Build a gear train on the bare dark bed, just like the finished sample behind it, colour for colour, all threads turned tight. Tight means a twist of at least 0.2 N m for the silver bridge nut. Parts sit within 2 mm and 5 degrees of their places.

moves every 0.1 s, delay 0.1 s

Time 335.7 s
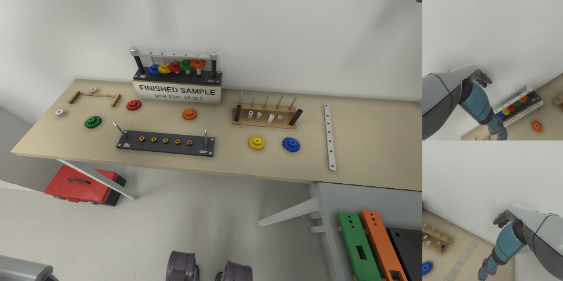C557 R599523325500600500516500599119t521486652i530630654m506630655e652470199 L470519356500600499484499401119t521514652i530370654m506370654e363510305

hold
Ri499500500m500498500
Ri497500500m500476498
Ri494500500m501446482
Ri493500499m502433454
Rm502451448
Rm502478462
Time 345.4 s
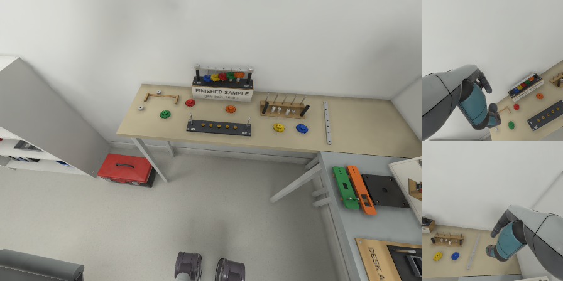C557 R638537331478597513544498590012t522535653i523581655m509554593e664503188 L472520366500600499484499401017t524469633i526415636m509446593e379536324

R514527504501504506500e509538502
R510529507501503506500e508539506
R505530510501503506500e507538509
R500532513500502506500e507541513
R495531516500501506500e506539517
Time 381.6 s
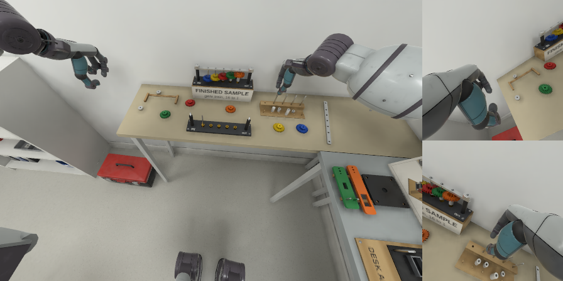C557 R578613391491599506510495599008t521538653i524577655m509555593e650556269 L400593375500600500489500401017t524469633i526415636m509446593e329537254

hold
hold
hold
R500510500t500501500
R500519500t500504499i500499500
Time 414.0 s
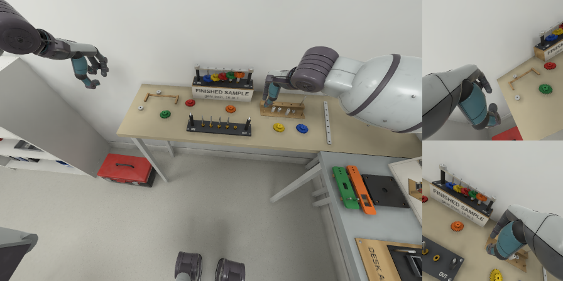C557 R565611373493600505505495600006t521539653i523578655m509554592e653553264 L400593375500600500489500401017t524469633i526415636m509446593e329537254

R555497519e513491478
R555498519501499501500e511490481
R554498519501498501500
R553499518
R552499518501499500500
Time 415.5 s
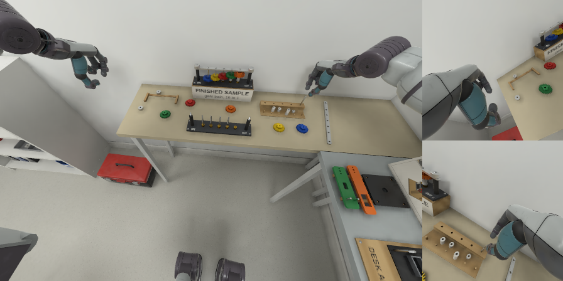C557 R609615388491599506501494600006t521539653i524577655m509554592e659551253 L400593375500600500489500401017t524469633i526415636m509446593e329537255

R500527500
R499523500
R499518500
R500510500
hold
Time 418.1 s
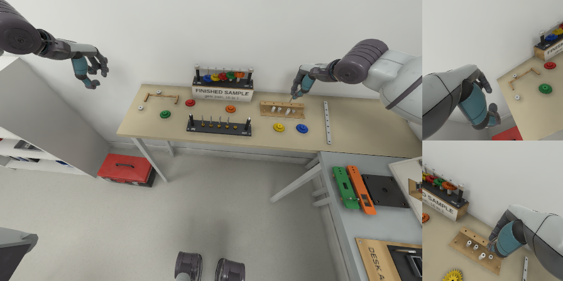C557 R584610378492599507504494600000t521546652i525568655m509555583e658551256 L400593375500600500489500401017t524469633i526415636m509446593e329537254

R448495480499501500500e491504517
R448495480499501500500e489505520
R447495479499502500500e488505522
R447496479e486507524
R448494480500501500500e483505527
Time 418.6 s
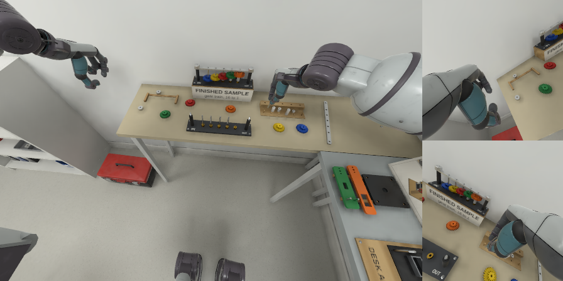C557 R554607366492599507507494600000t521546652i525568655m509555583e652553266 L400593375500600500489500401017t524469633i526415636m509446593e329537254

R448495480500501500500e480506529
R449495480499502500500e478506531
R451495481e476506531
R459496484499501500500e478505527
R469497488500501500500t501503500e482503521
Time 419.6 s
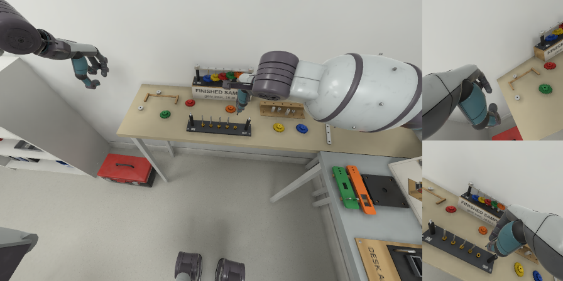C557 R527605356492599507510494599000t521545653i525568655m509555583e639557284 L400593375500600500489500401017t524469633i526415636m509446593e329537255

R500526501496500499500
R500535501495500499500
R501535501496500499500e496513500
R501531500e497510500
R500522500t502504499i500496499
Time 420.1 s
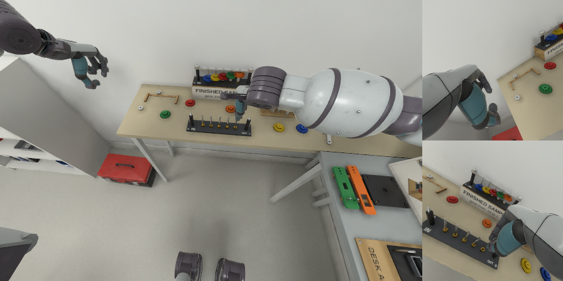C557 R528620356494600500510501600000t521545653i525568655m509555583e637563284 L400593375500600500489500401017t524469633i526415636m509446593e329537254

R500512500
hold
hold
hold
R500500500t500503499m500500501
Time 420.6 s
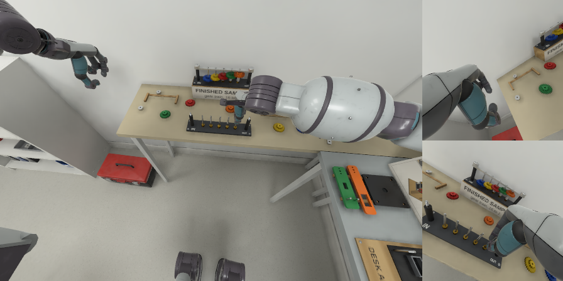C557 R528623356493600500510500599000t522545653i525568655m509555583e636565284 L400593375500600500489500401017t524469633i526415636m509446593e329537254

R500501501
R500503501m500499502
R500505500
hold
R500502500
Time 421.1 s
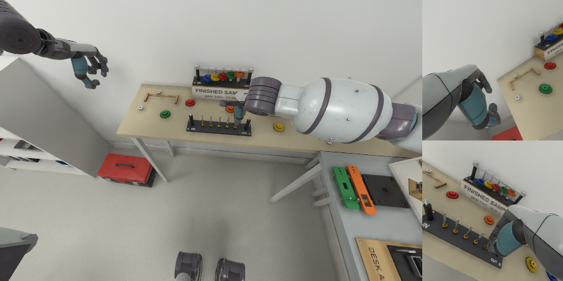C557 R528625356493600500510500599000t522545653i525568655m509554585e636566284 L400593374500600500489500401017t524469633i526415636m509446593e329537254

hold
hold
R500506500
R500512500
R500510499
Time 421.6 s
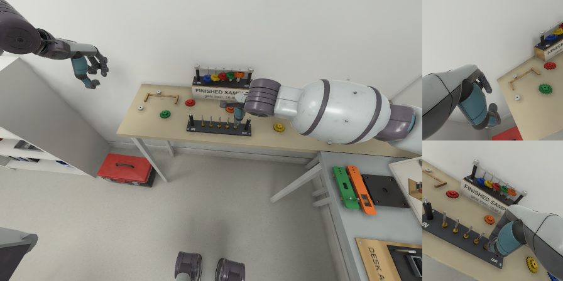C557 R528628356493600500510500599000t522545653i525568655m509554585e636567283 L400593375500600500489500401017t524469633i526415636m509446593e329537254

hold
R500500500
hold
Rt500503499i500497499
Rt500501500i500499500
Rt500499500i500501500
hold
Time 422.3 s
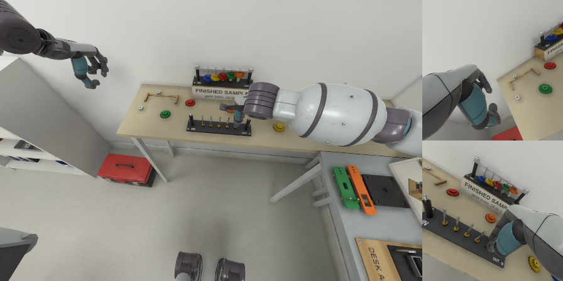C557 R528628356493600500510500599000t522544653i524569655m509554585e636568283 L400593375500600500489500401017t524469633i526415636m509446593e329537254

Rt500499500i500501500
Rt500499500i500501500
Rt500497500i499503500
Rt500493500i499508500m500500502
Rt500492500i499510500m500500505
Rt500495500m500500503
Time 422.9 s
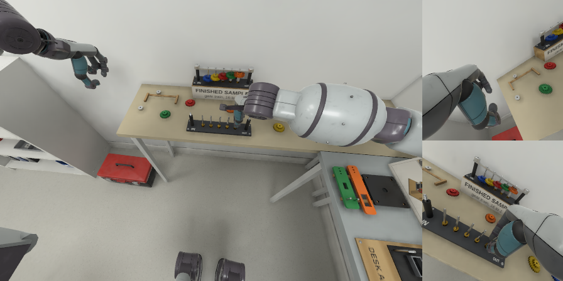C557 R528628356493600500510500599006t522538653i524575655m509554587e636568283 L400593375500600500489500401017t524469633i526415636m509446593e329537254

Rt500499500m500500503
Rm500500503
R500498500
R500484500m500500503
R501468501e503482504
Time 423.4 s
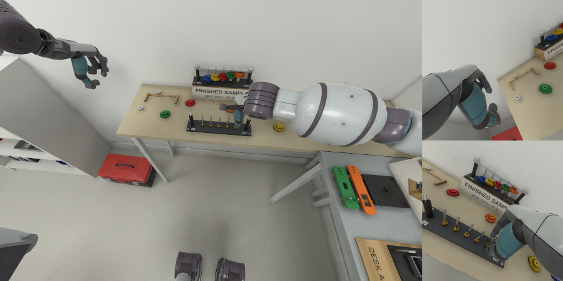C557 R528624356493600501510500600009t522537653i523580655m509554592e636567283 L400593374500600500489500401017t524469633i526415636m509446593e329537254

R505455503e506474503
R513453505e510472498
R530467510e517478486
R545487515500500499500e524486475
R554505517501500499500e526494468
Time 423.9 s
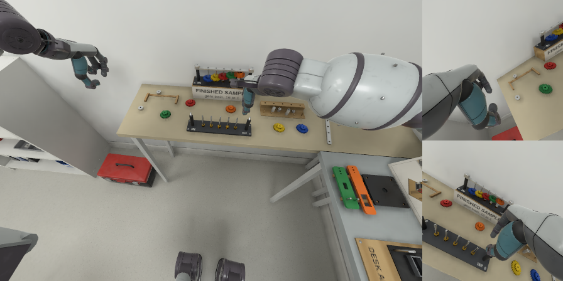C557 R539609360494600501510500600009t522537653i523580655m509554593e643556279 L400593375500600500489500401017t524469633i526415636m509446593e329537255

R555513518e524498467
R554517517501500500500e521500468
R553517518502500500500e519500470
R553517517e516499473
R553517517502500499500e514499475
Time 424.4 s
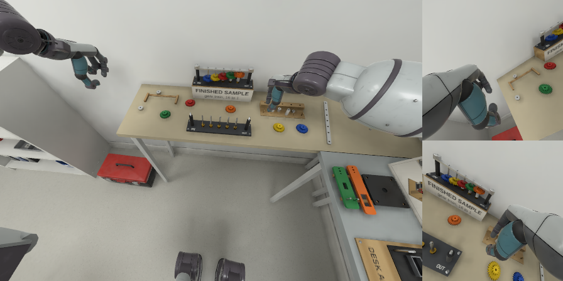C557 R566616369495600503510498600009t522537653i523580655m509554593e654555263 L400593374500600500489500401017t524469633i526415636m509446593e329537254

R552516517e511499479
R550517516e509500482
R542513514502500500500e507501485
R532510510e505500489
R517505505
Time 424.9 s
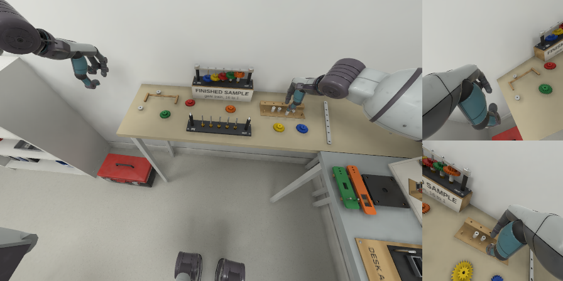C557 R589624377495600504509496599009t522537653i523580655m509554593e658554255 L400593374500600500489500401017t524469633i526415636m509446593e329537254

R507502502
hold
hold
R500511500500500499500
R500521501
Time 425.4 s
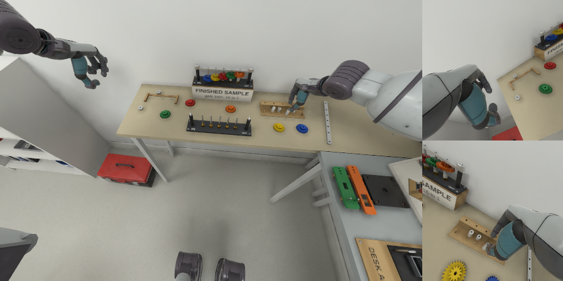C557 R591627377496600505509496599009t522537653i523580655m509554593e658555254 L400593375500600500489500401017t524469633i526415636m509446593e329537255

R500525500
R500518500
R499510500
R499504500
R500500500
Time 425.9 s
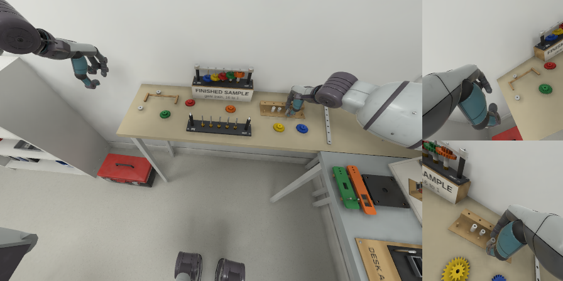C557 R591633377496600505509496599009t522537653i523580655m509554593e657559255 L400593375500600500489500401017t524469633i526415636m509446593e329537254

hold
Rt500502500i500497500
Rt500505500i501494500
Ri501494500
Rt500504500i501493500
Rt499504500i500494500
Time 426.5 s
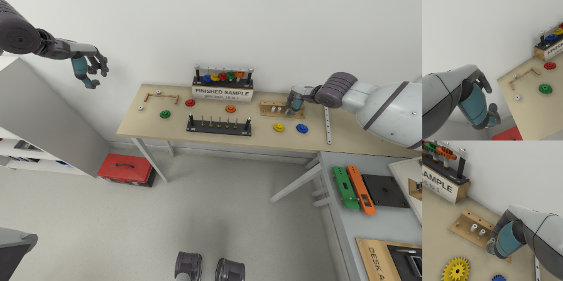C557 R591633377496600505509495599002t522541653i524574656m509554593e657559255 L400593375500600500489500401017t524469633i526415636m509446593e329537254

Rt500501500i500498499
Rt500504499i500495498m500500498
Rt501506498i501494498m500499496
R500499500t501507498i501493498
R499494500m500500496
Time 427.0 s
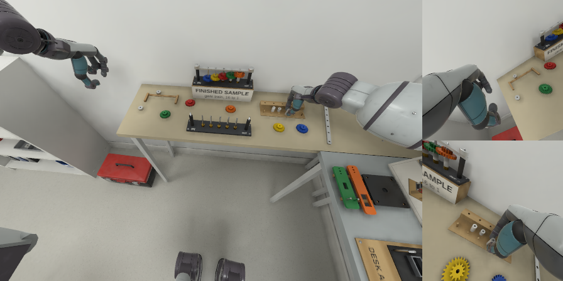C557 R591633377496600505509496599000t522542653i524572655m509553589e657558255 L400593374500600500489500401017t524469633i526415636m509446593e329537254

R497487499m500500496
R488481495m500500496
R478478489500501500500m500500496e500492503
R466478484e498493507
R459478480m500501497e496496510
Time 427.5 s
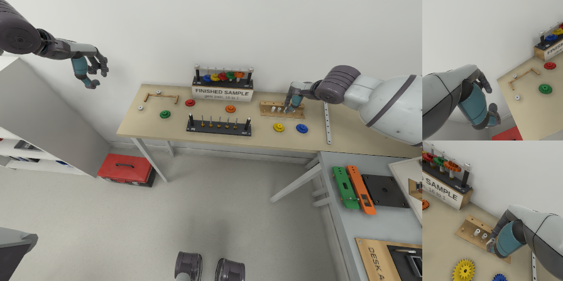C557 R581623373496600506510495599000t522542653i524572655m509554583e657556256 L400593375500600500489500401017t524469633i526415636m509446593e329537255

R454480478e494499513
R453480478e493499515
R453480478m500501498e491499518
R453481478e489500521
R455482479e487500523
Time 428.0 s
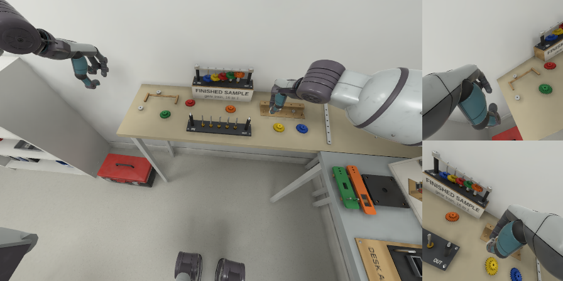C557 R559614362496600506510495599001t522542653i524572655m509555581e653555264 L400593375500600500489500401017t524469633i526415636m509446593e329537255

R457483480e486500524
R464485483
R473489487
R485493493
hold
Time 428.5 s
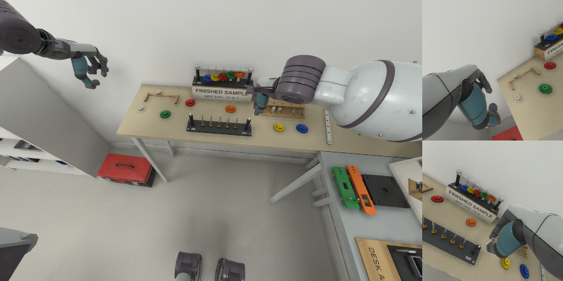C557 R543607354497600506510495599001t522542653i524572655m509555580e647556273 L400593375500600500489500401017t524469633i526415636m509446593e329537254

hold
R500500500
R497500500
R487501501
R476503503
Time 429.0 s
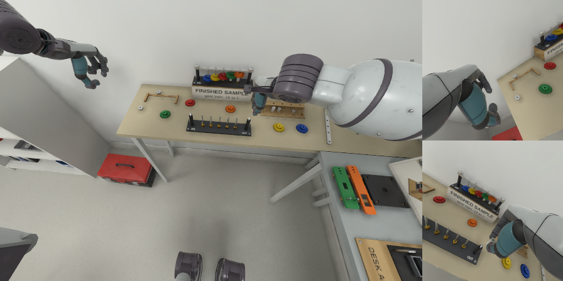C557 R540607354496600505510495599001t522542653i524572655m509555580e646556275 L400593375500600500489500401017t524469633i526415636m509446593e329537255

R467507504e477507527
R466511504e476507527
R475514503
R487515501
R496510500
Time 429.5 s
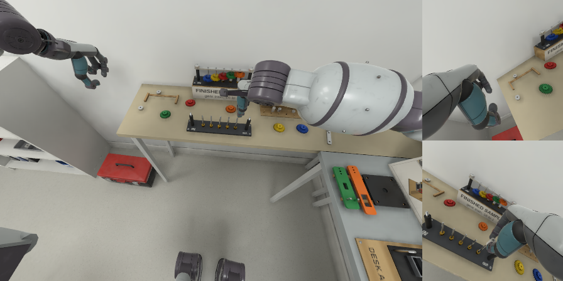C557 R528612356497600505510495599001t522542653i524572655m509555580e637561285 L400593374500600500489500401017t524469633i526415636m509446593e329537254

hold
hold
hold
R500503500
R500506500
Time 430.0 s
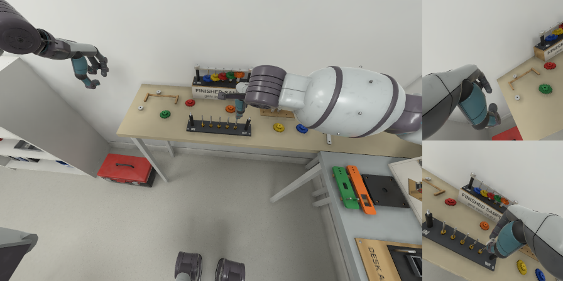C557 R528614356496600505510495599001t522542653i524572655m509555580e636562285 L400593375500600500489500401017t524469633i526415636m509446593e329537254

R501506500
hold
R500500500
hold
R500502500
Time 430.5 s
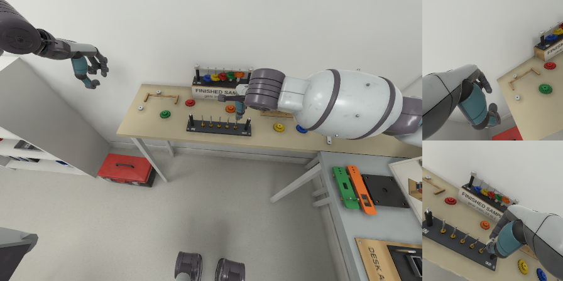C557 R528615356496600505510495599001t522542653i524572655m509555580e636563285 L400593375500600500489500401017t524469633i526415636m509446593e329537254

R500511500
R500521499
R500528499e497512498
R500529500e498511498
R499523500
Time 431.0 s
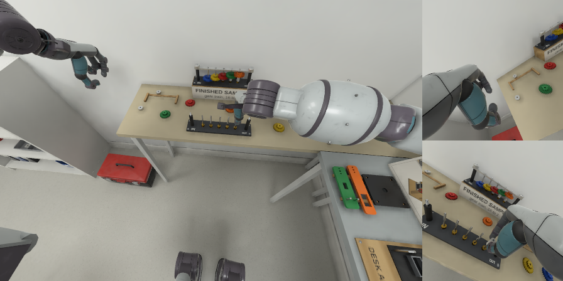C557 R528625356497600505510495599001t522542653i524572655m509555580e635567284 L400593374500600500489500401017t524469633i526415636m509446593e329537254

R500518499
R500509500
hold
hold
hold
Rt500503499i501497499
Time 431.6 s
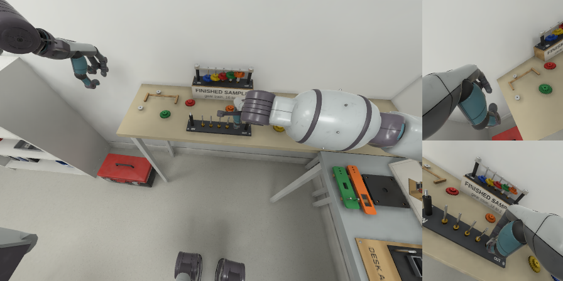C557 R528630356496600505510495599001t522542653i524572655m509555580e635569283 L400593374500600500489500401017t524469633i526415636m509446593e329536254

Rt500499500i500499500
Ri500501500
Rt500499500
Rt500499500i500501500
Rt500499500i500501500
Rt500495500i499506500m500500501
Rm500498504
Rt500497500m500498506
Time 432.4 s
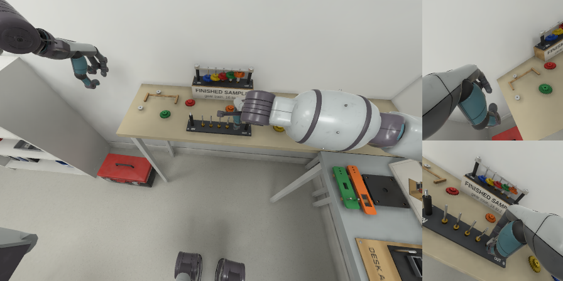C557 R528630356496600505510495599009t521537653i524577655m509555582e635570283 L400593374500600500489500401017t524469633i526415636m509446593e329537254

Rm500498506
Rm500498505
Rm500500503
R500492500m500500503
R500479500
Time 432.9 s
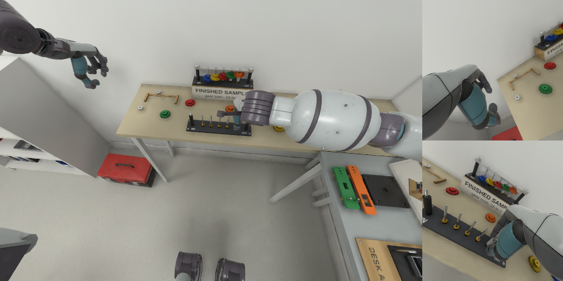C557 R527630356496600505510495599009t521536653i523579655m509552589e635569283 L400593374500600500489500401017t524469633i526415636m509446593e329537254

R500465501m500501503e502481505
R502455502e503475506
R510457506500496500500e511473497
R524468514500488500500m500501502
R537486521499479500500
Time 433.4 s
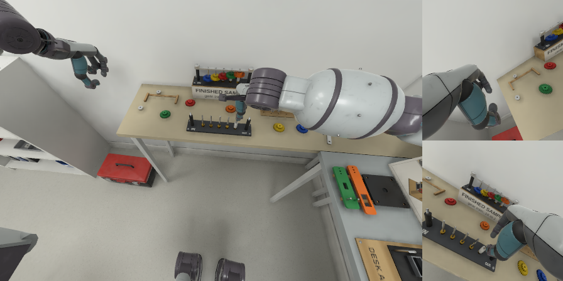C557 R532610358497600505503495600010t521536653i523579655m509554592e641558282 L400593375500600500489500401017t524469633i526415636m509446593e330537254

R544503524499473500500
R544514524500471501500
R542518523500471502500e521485473
R539518522500473502500e514484482
R537516521501475501500e508488490
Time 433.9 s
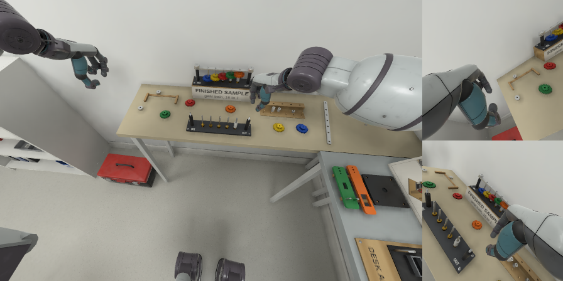C557 R550615368495600502459496591010t521536653i523579655m509554593e651550268 L400593374500600500489500401017t524469633i526415636m509446593e329536254

R535516519501477501500
R534516519500478501500
R533515519500478501500
R531516519500478500500
R528515516500480500500e490520510
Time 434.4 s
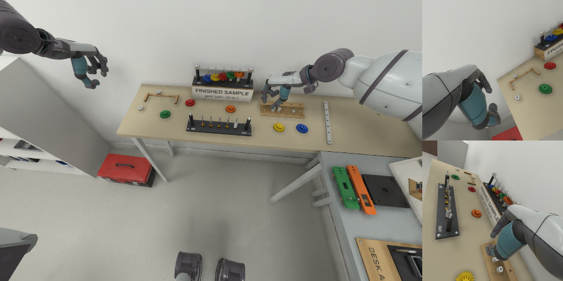C557 R567622378494600500426495567010t521536653i523579655m509554593e651553268 L400593374500600500489500401017t524469633i526415636m509446593e329537254

R523512513500483500500
R514507507500490500500
R505502503
hold
hold
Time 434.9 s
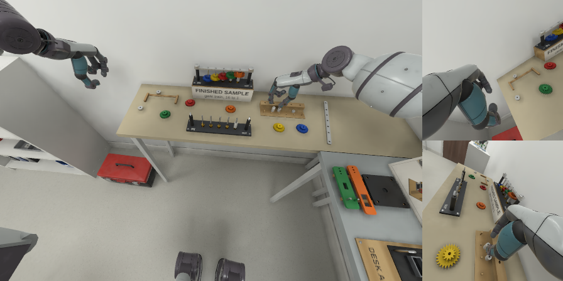C557 R575626383494600499414495551010t521536653i523579655m509554593e648558271 L400593374500600500489500401017t524469633i526415636m509446593e329537254

R500510499500499500500
R500519499
R500522499499499500500
R500516500
R500509500
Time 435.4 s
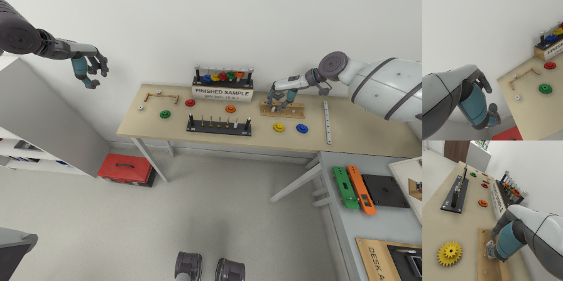C557 R575633382494600498414495550010t521536653i523579655m509554593e647561271 L400593374500600500489500401017t524469633i526415636m509446593e329537254

hold
hold
hold
Rt500502500i501497500
Rt500505500i501493500
Rt500505500
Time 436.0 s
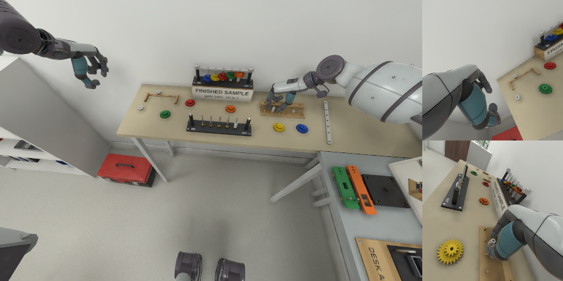C557 R575634382494600498414495550007t522538653i524577655m509554593e647562271 L400593375500600500489500401017t524469633i526415636m509446593e329537254

Rt500505500i501493500
Rt500505500i501493500
Rt499500500i500497500
Rt500503499i500495498m500500498
Rt501506498i501494497m500499496
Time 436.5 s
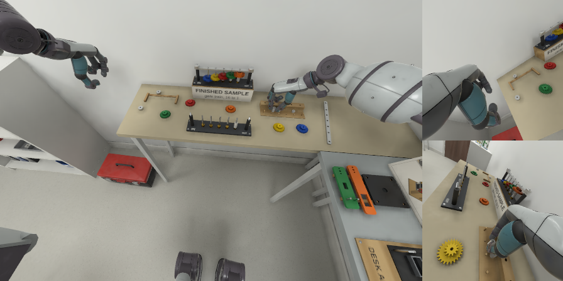C557 R575634382494600498414495550002t521541654i524571656m509554593e647562272 L400593375500600500489500401017t524469633i526415636m509446593e329537254

R500500500t501507498
R499494500t501509498i501493498m500500496
R497488499500501500500t501508498m500500496
R489482495500506500500m500500496e506486496
R479480490500512500500m500500496
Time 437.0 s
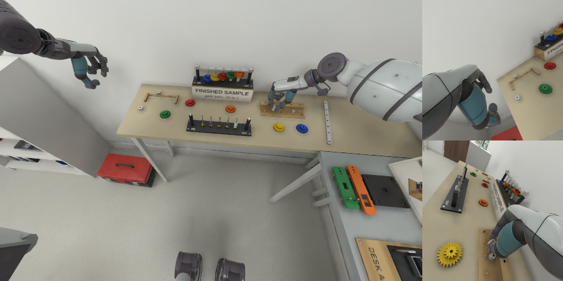C557 R572629381494600499417496555000t521542653i524571655m509554586e648559271 L400593375500600500489500401017t524469633i526415636m509446593e329537254

R470480486501517500500
R465483484500520500500m500500497
R463485483500521500500e504492496
R462487483500522500500m500501497e501507497
R461488482500522501500e496522499
